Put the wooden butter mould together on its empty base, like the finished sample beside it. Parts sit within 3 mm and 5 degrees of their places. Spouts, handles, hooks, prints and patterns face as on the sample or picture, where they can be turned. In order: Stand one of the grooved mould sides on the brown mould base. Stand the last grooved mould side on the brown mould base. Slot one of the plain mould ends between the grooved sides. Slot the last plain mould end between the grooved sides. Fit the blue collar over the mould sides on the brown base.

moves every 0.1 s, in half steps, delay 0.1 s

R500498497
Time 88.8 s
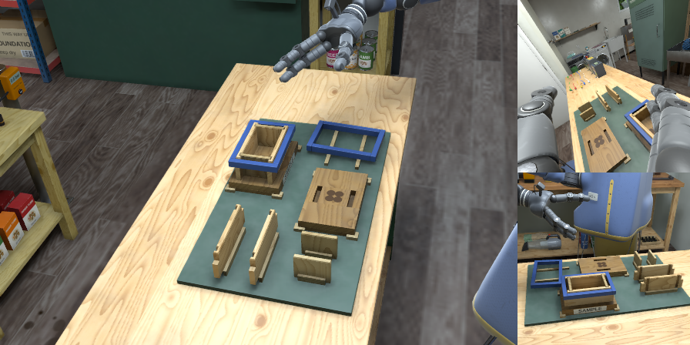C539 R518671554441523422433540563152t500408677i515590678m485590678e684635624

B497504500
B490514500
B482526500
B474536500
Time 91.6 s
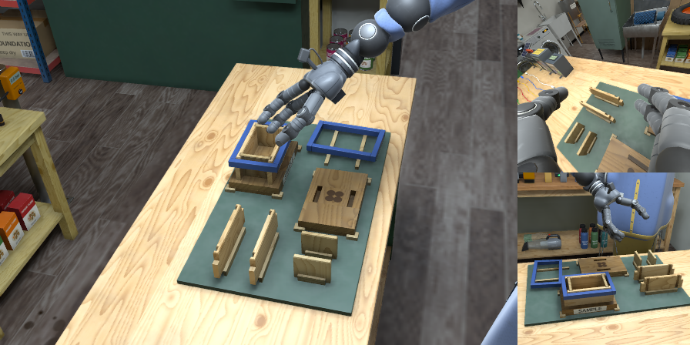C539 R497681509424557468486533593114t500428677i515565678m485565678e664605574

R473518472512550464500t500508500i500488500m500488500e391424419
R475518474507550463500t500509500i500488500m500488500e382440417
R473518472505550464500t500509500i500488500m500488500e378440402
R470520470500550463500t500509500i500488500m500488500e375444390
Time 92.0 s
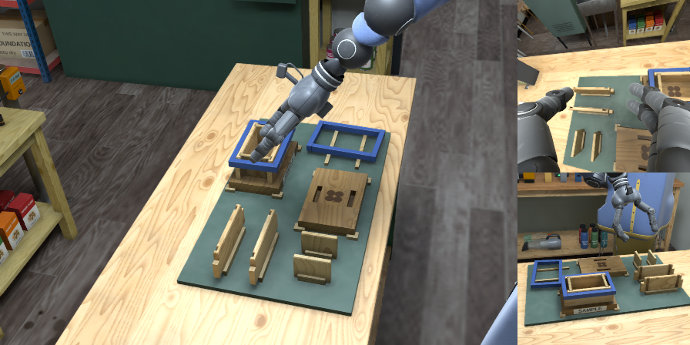C539 R491688504439579502534524591087t500439677i515549678m485549678e634584551

R468522469496554462500t500509500i500488500m500488500
R467522471491556461500t500509500i500488500m500488500
R467524471486556462500t500511500i500488500m500488500
R468526473482556464500t500512500i500495500m500495500
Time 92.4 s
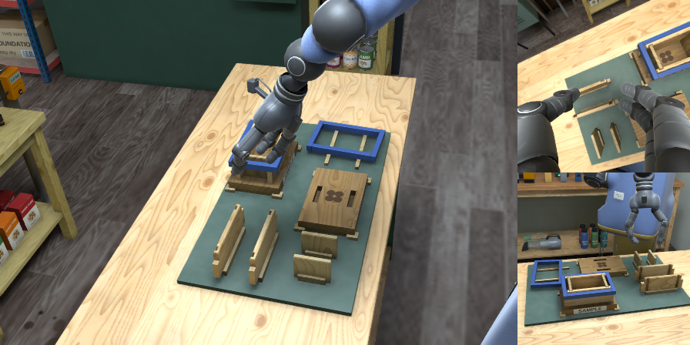C539 R484693498467593514572516568061t500451677i515534678m485534678e608580531

R468528473478556466500t500512500i500495500m500495500
R469528475474556471500t500512500
R470528477472554474500t500502500
R471530479468554479500t500509498i500491498m500491498
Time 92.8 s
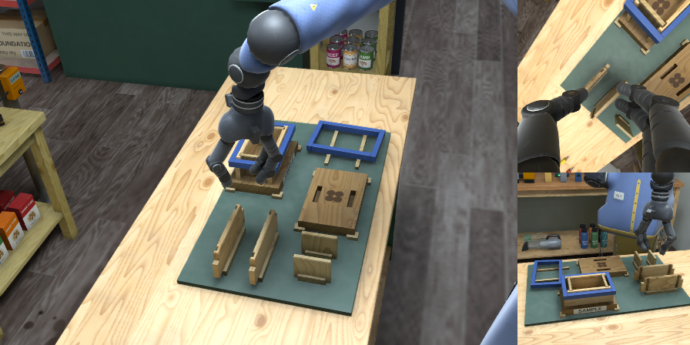C539 R479699494490599505594507535044t500464677i515530678m485530678e593588525

R473532480466554482500t500505500i500499500m500499500
R476532482464552488500t500510498i500495499m500495499
R479532484463550493500t500501501i500504501m500504501
R482534487468544496500
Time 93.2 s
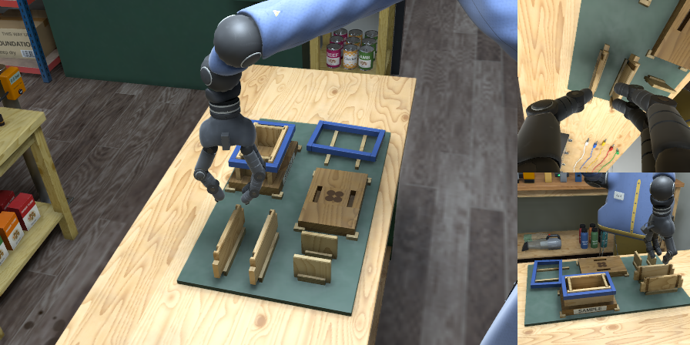C539 R472708489499597477599499489032t500471676i515526677m485526677e582611537

R484538485476534499500
R486536485484522501500
R493526490492510501500
R498514493
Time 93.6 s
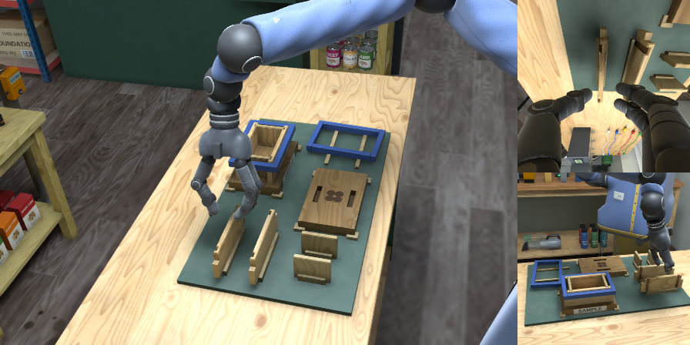C539 R469715486494594465596496472038t500469677i515529678m485529678e582623546

R500506497
hold
hold
hold
hold
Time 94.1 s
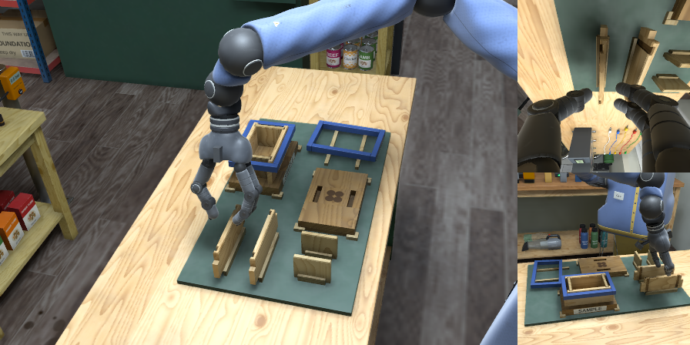C539 R469716486494593465596496472038t500469677i515529678m485529678e582626547

hold
R501496496
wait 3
R500518497t500506500i500495500m500495500
R497536498503500500500
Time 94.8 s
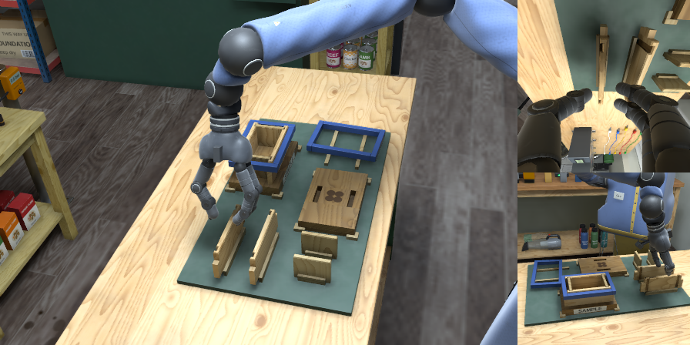C539 R469716486494593465596496472038t500469677i515529678m485529678e582625547

R497550498t500506500i500495500m500495500e488520499
R498550496t500506500i500495500m500495500e492524504
R500542497t500506500i500495500m500495500e492530507
R501528498t500506500i500495500m500495500
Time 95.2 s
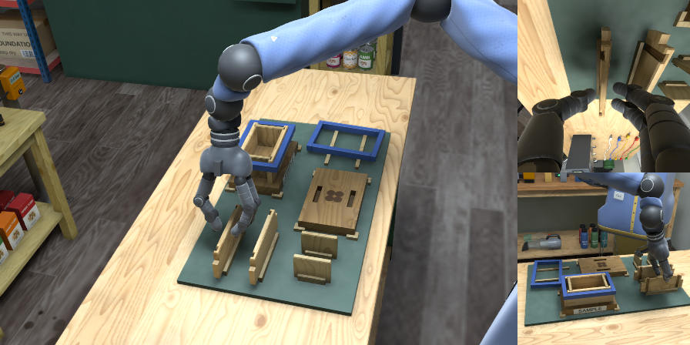C539 R468726486494594466596496472025t500476677i515524678m485524678e580629547

R501510498t500506500i500495500m500495500
Rt500505500i500495500m500495500
R500498497t500506500i500495500m500495500
Rt500506500i500495500m500495500
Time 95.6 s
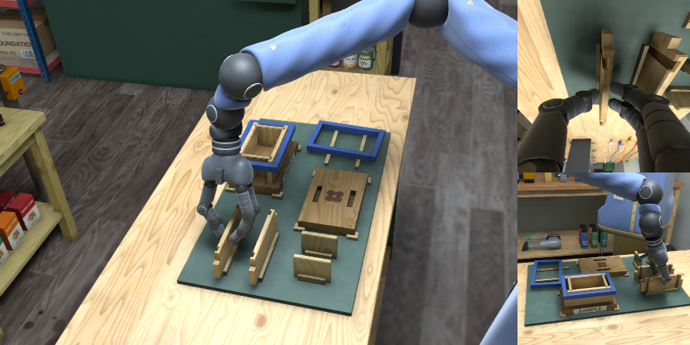C539 R468730486494594466596496472012t500483677i515518678m485518678e580632548

Rt500500499i500498500m500500499
Rt500510495i500492497m500492497
Rt500520489i500485493m500484493
Rt500528485i500479490m500478490
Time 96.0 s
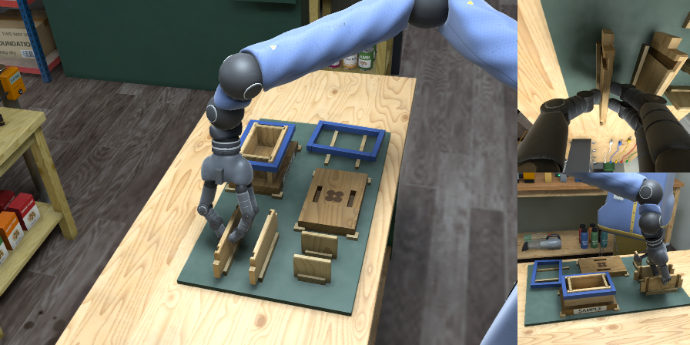C539 R468730486494594466596496472007t500486676i515515678m485516678e580632548

Rm500479491
hold
hold
R501484498
R501468498
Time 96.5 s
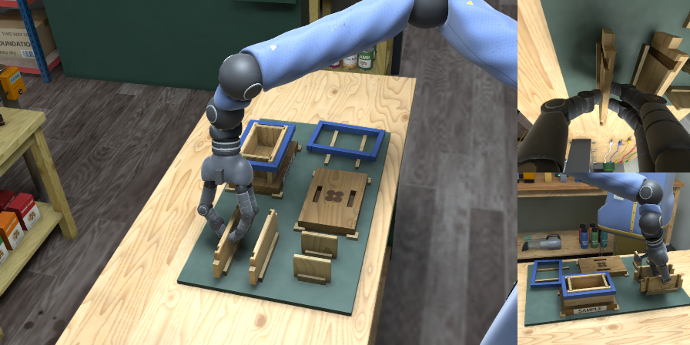C539 R468729486494594466596496472006t500487676i515514678m485515677e580632548

R503444500500508500500
R508430503500520500500
R517432508500538500500
R522444511500554500500
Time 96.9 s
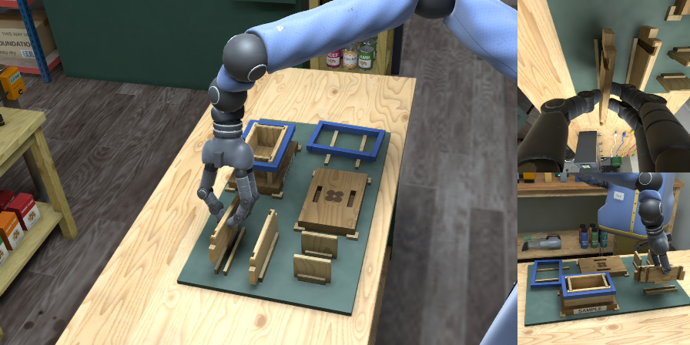C539 R470716487488594467590496457006t500487676i515514678m485515677e586627551

R526454515500564500500
R530460517500566500500
R534466518500564500500e548496536
R536472519500564500500
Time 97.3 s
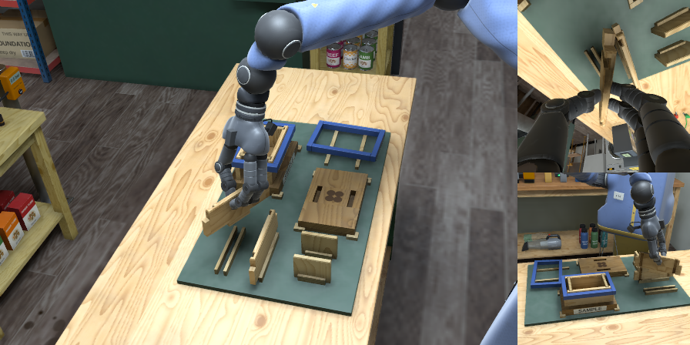C539 R476707491473593477559497419006t500487676i515514678m485515677e597627561

R538476523498564499500
R539484524498566499500
R539486524501566498500e532466504
R540488523501564498500e534434488
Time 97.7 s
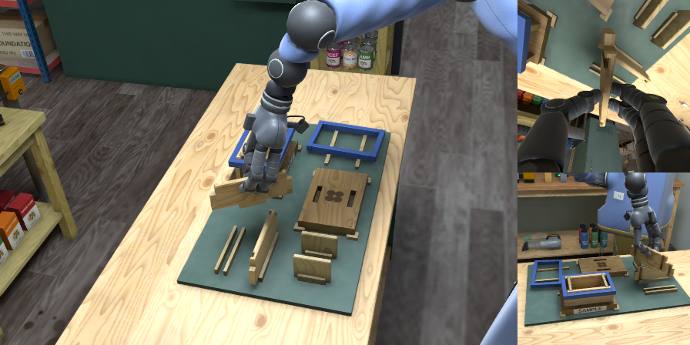C539 R483704497465593489519496402006t500487676i515514678m485515677e604626565

R540490523500564500500e532420477
R539494524500566500500e524432475
R541496525500566497500e517434468
R540498527500566497500e510438463
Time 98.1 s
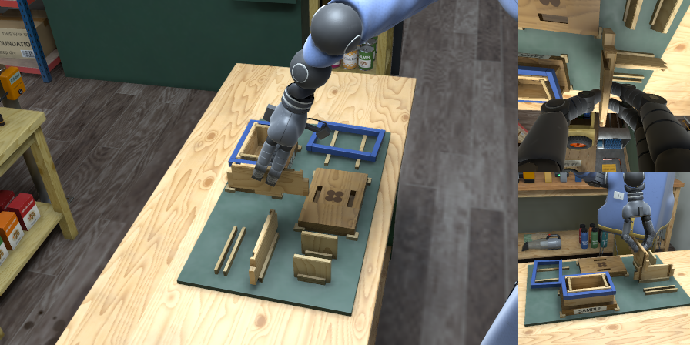C539 R494703504465593509464495407006t500487676i515514678m485515677e611607558

R539498524500566500500e506434455
R538500523500566500500t500525487e505428444
R538500523501564498500e497436443
R538502526501566498500e493446445
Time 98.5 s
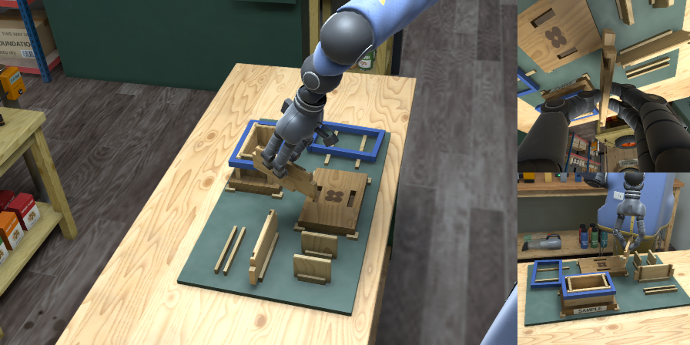C539 R503703510473593524424495435006t500487676i515514678m485515677e613592547

R536506525500566500500e490450443
R536510525498566499500e489450437
R535512523500566497500e481466448
R535516523501564498500e477474450
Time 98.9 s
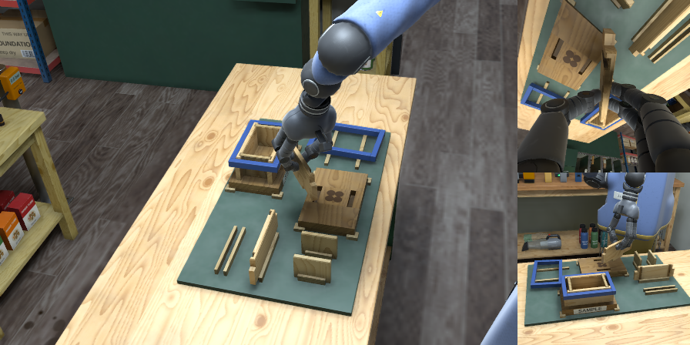C539 R511706517488593534402494480006t500487676i515514678m485515677e610582535

R530524523500562500500e474492468
R527530520500558500500e470514493
R521538516500544500500e468530509
R516542509501530498500e472532514
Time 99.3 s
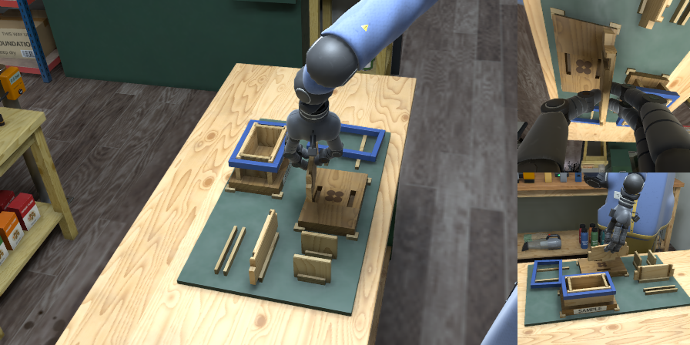C539 R517712521501593536402494518006t500487676i515514678m485515677e606582531

R509532504501516498500e480526510
R504520498e487516508
R501508496e494508505
Re498504503
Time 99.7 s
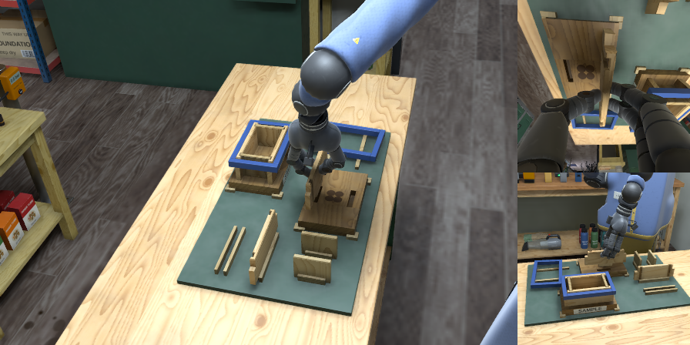C539 R519718523505593535404494528006t500487676i515514678m485515677e602586533

hold
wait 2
R500498497
R500500497
R500504500500498503500
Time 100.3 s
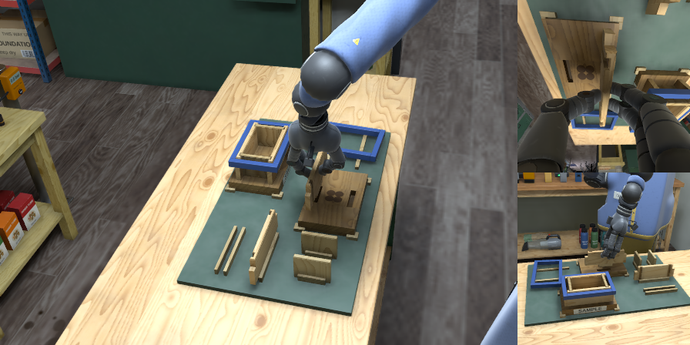C539 R519719523505593535404494528006t500487676i515514678m485515677e602587533

R502506504502498504500
R503508502
R503508500502500501500
R501508498
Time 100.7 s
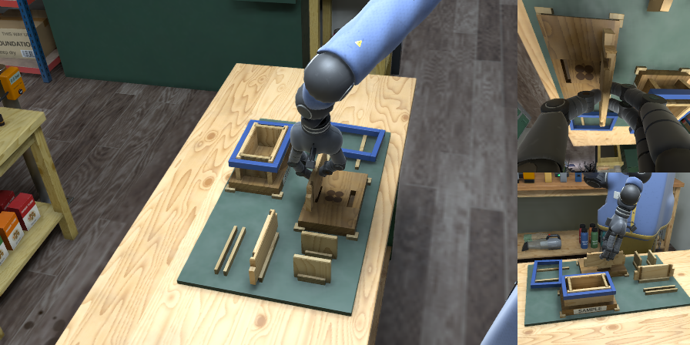C539 R519721524503593536404492527006t500487676i515514678m485515677e603588535

R501508498502498501500
R501508498
R500508497
R500508497
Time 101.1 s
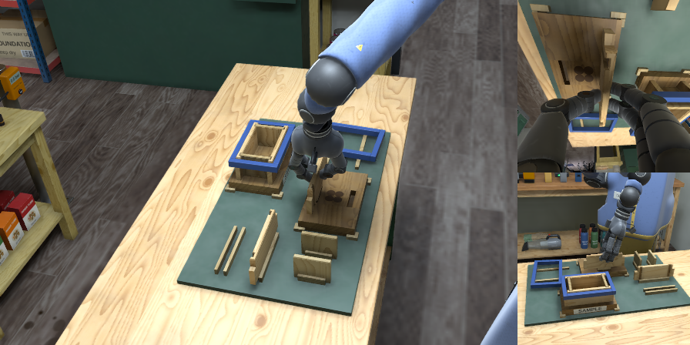C539 R519723524502593537404492526006t500487676i515514678m485515677e602589536

R500508497
R500508497
R500508497
R500508497
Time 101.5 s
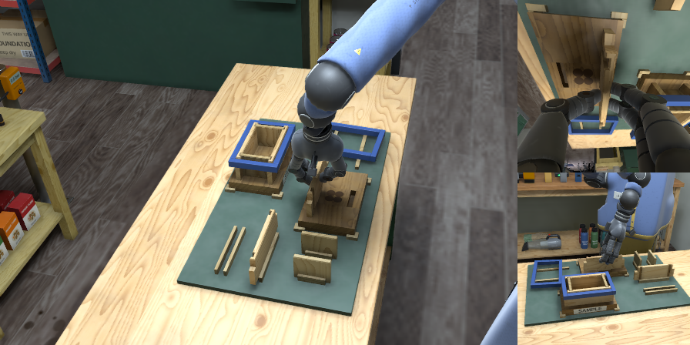C539 R519726524502593537404492526006t500487676i515514678m485515677e601590536

R500508497e494506501
R500504497e496504499
Re496504502
hold
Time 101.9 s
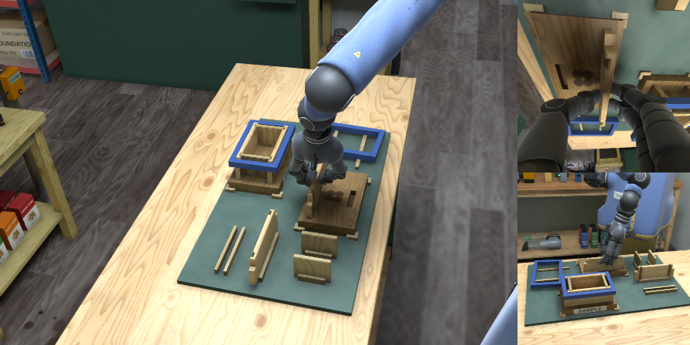C539 R519727524502593537404491526006t500487676i515514677m485515677e600591536

hold
Rt500520490i500483492m500483493
R500500497t500508497i500493498m500493498
R500498497t500499500i500501500m500501500
R500496497t500498500i500502500m500502500
R500486497t500497500i500503500m500503500
R498472496t500497500i500504500m500504500
R491456486497500500500t500487500i500511500m500511500
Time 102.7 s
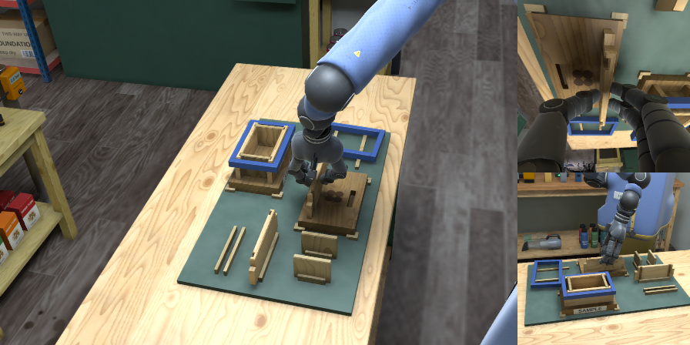C539 R519725524502593537404492526012t500483676i515517678m485518678e601589536

R480448470490500503500t500487500i500511500e515482494
R463456450478500506500e516498512
R449468432467498508500e513524537
R443482425460498507500e506544549
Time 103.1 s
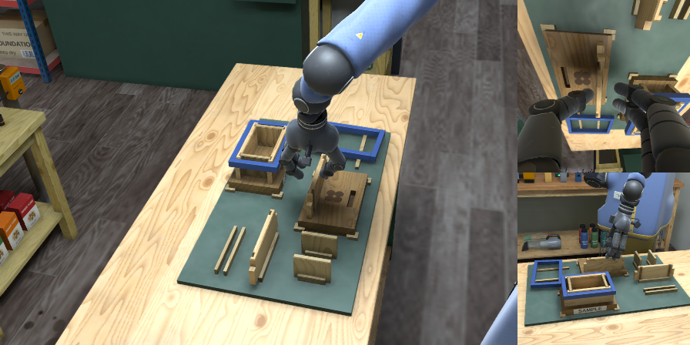C539 R515716517500596529404491527034t500471676i515527678m485527678e604587536

R441492421458498509500m500501500e499554554
R440496420457498511500e495564556
R440498420457498511500e491572558
R443504420457498511500e487582558
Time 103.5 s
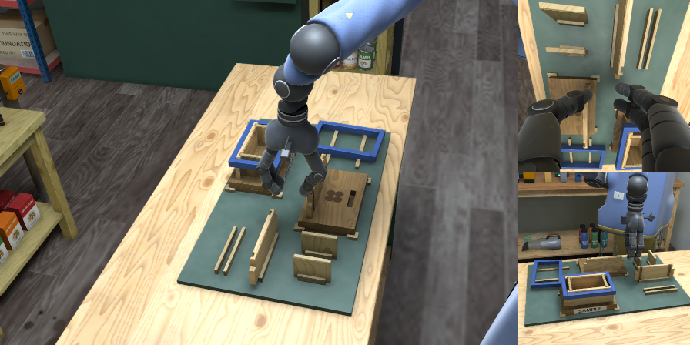C539 R502714500493600500404494528037t500470676i515529678m485529678e604597545

R445508424460498510500e483586552
R452510437470500507500e480574537
R464512448481500506500e478554519
R478514466
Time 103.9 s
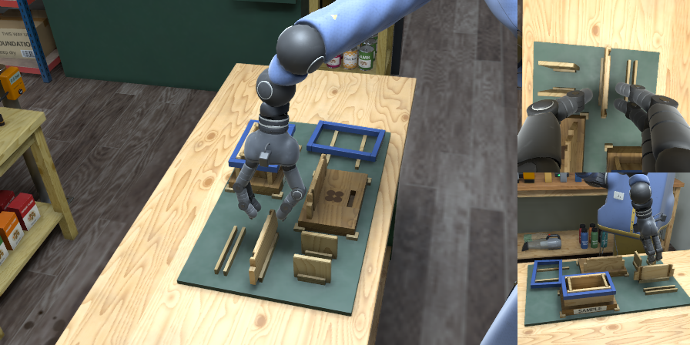C539 R490715484488596473404495528037t500470676i515529678m485529678e600611554

R490512480496500502500
R497506490
hold
hold
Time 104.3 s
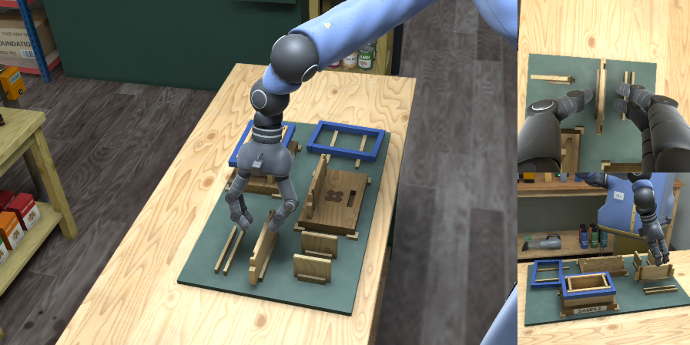C539 R487718479486594469404495528037t500470676i515529678m485529678e597616555

hold
hold
hold
R503512502t500504500i500495500m500495500
R505524506
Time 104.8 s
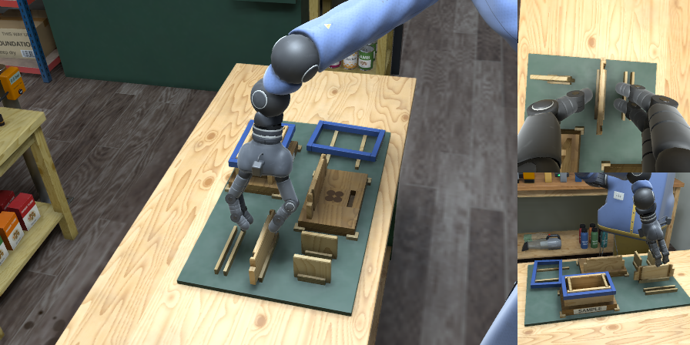C539 R487718479486594469404495528037t500470676i515529678m485529678e598616555

R505532506499500502500t500504500m500495500
R502532501t500504500i500495500m500495500
R500528500t500504500m500495500
R500522497t500504500i500495500m500495500e493510500
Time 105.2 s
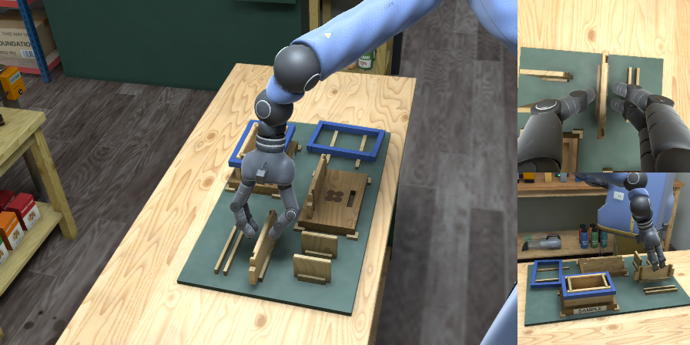C539 R487725481485594468404495528025t500475676i515523678m485522678e598621558

R500520497t500504500i500495500m500495500
R500518497t500504500i500495500m500495500
R500510497t500504500i500495500m500495500
Rt500504500i500495500m500495500
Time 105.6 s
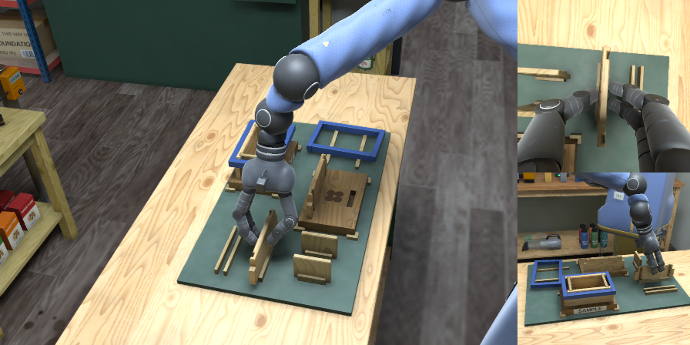C539 R487730481485594468404495528013t500481676i515516678m485516678e596623558

Rt500504500i500495500m500495500
Rt500499500i500495500m500495500
Rt500505498i500496498m500496498
Rt500516493i500490495m500489495
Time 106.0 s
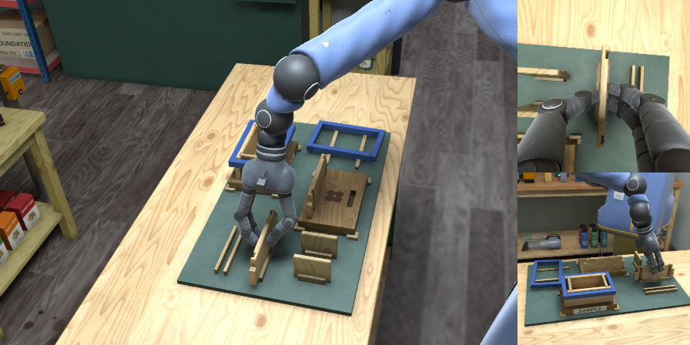C539 R487730481485594469404494528009t500481677i515513678m485512678e596623558

Rt500526487i500484491m500483491
Rt500527486i500481491m500481490
Rt500526487m500480491
hold
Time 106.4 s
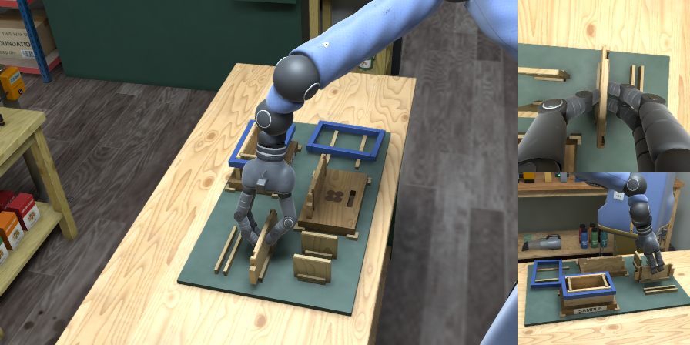C539 R487730481485594469404494528006t500484675i515512677m485512677e596623558

R501496498
R501486498
R500470497
R501448498
R508430503e520460493
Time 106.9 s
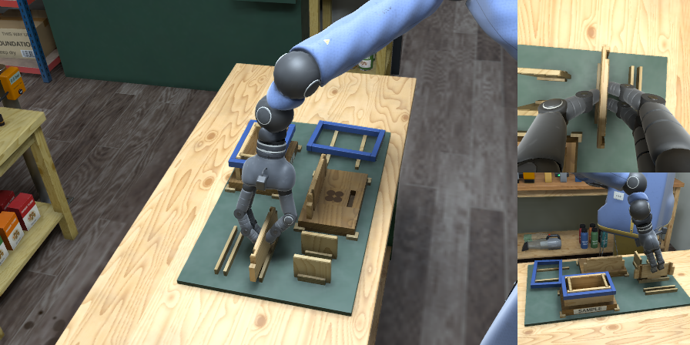C539 R487727481485594468404494528006t500484675i515512677m485512678e597622558

R522418514
R538416523
R555430536e566464522
R570448547e579470529
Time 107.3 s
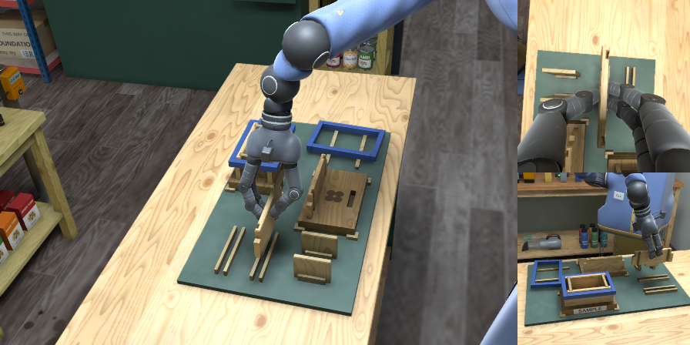C539 R494709485485594469404494528006t500484675i515512677m485512678e610610560

R578466553e584484535
R581480555e586494539
R580492557e586500539
R580500557e585504536
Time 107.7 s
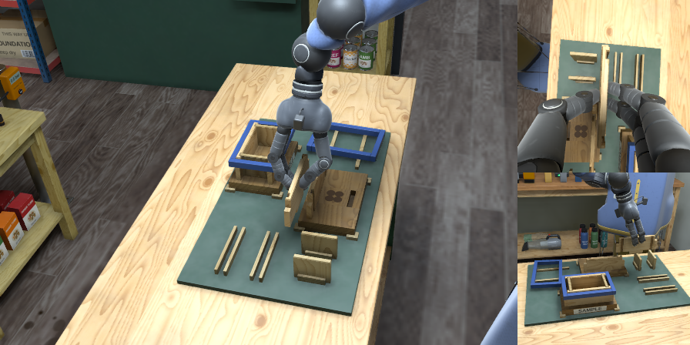C539 R511702497485594469404494528006t500484675i515512677m485512678e630608568

R583508557
R581516555
R575532551e575522531
R565546543e562524527
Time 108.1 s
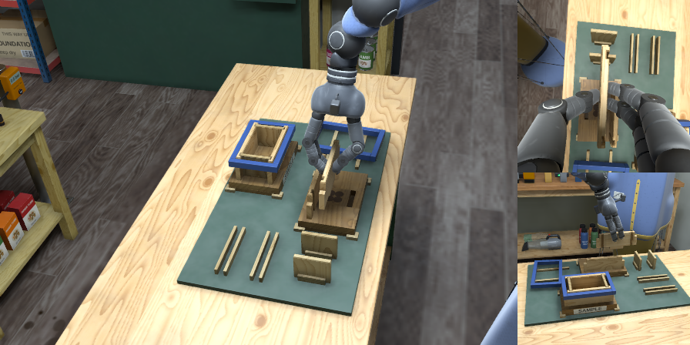C539 R527704509485594469404494528006t500484675i515512677m485512678e645610574

R546550529
R524548515
R509536504
R503522500
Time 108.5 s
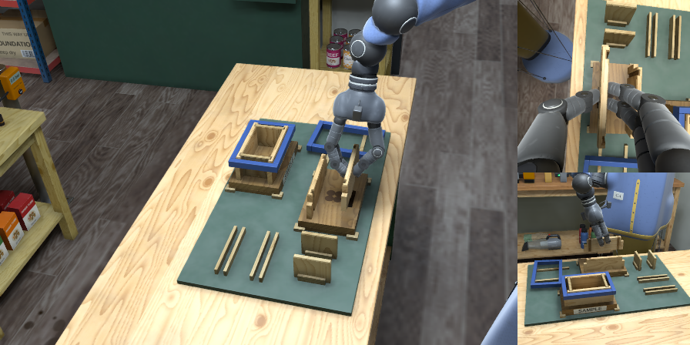C539 R538715516485594468404494528006t500484675i515512677m485512678e655616579

R501506498503500500500
hold
hold
hold
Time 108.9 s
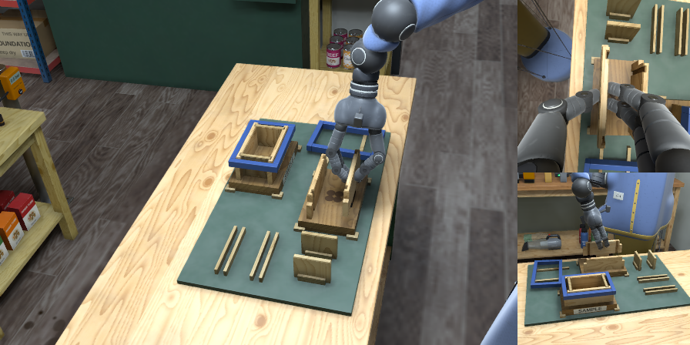C539 R538718516485594469404494528006t500484675i515512677m485512678e654617580

hold
hold
R498498496
hold
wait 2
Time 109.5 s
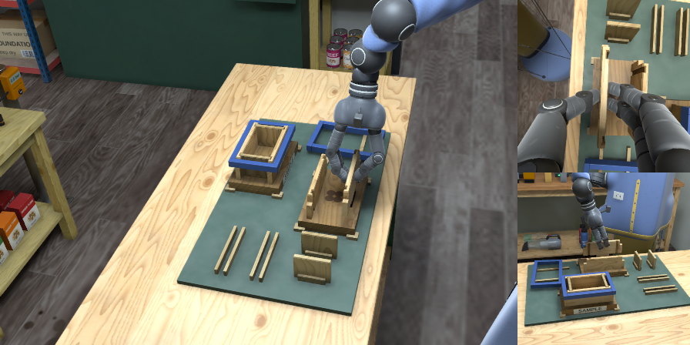C539 R538718516485594469404494528006t500484675i515512677m485512678e654617580

R500500497
R500504497
R498508499
R498508499
R500508497
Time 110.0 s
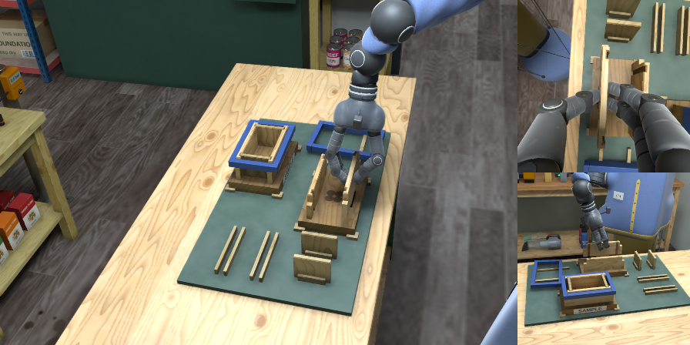C539 R538720517485594469404494528006t500484675i515512677m485512678e653619580

R501508496
R500510497
R500510497e502506504
R500508497e505502504
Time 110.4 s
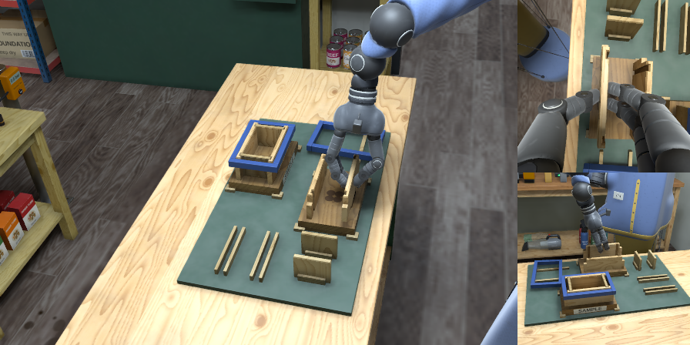C539 R538723516485594469404494528006t500484675i515512677m485512678e653620581

R500508497
R500510497
R500498497
R500498497500500500500t500524488m500479490
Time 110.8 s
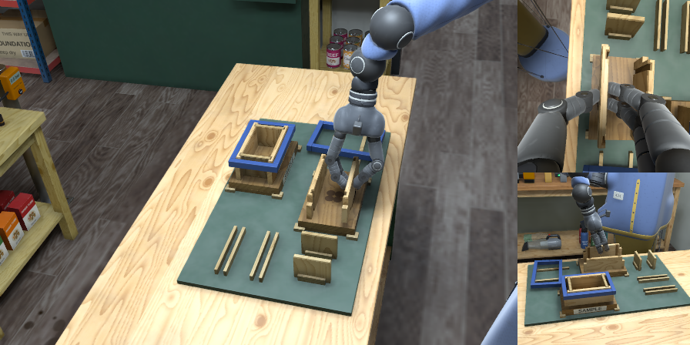C539 R538723517485594469404494528006t500484675i515512677m485512678e653620581

hold
hold
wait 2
R500498497
R500494497
